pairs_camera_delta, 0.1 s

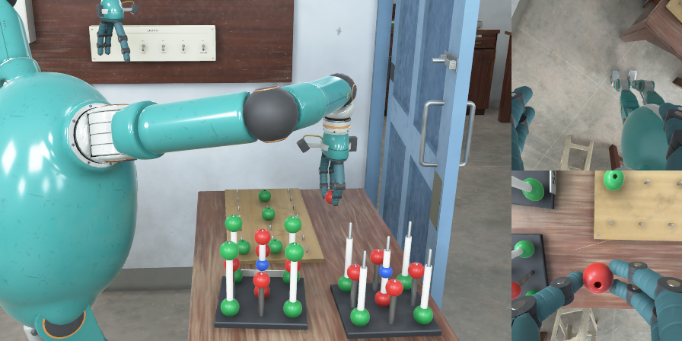R 170 54 1335, -1 94 34, -14 -34 93, 24, tips 0 -21 145, 12 20 146, -12 20 146. L -398 -332 1705, 0 94 34, 61 27 -75, 126, tips 0 75 145, 12 -74 147, -12 -74 147. Base. Camera 657, 1 -94 -34

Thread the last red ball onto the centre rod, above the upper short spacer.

R: position x=+19 y=-1 z=-49 rotation rx=-0.2 ry=+0.0 rz=+0.1 grip=-15 thumb thumb_x=+0 thumb_y=+8 thumb_z=-2 index index_x=+0 index_y=-5 index_z=-1 middle middle_x=+0 middle_y=-5 middle_z=-1 | L: position x=+0 y=+0 z=+0 | base forward=+0 left=+0 turn_left=+0.0
